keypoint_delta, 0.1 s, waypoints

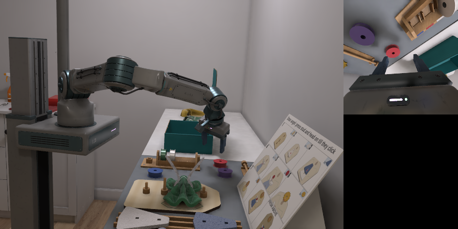R 180 364 1317, 9 89 45, -79 -21 57, 70. Base. Camera 454, 1 18 98, 100 -4 0

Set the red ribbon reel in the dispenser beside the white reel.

R506514492523482527511493511 B500500500
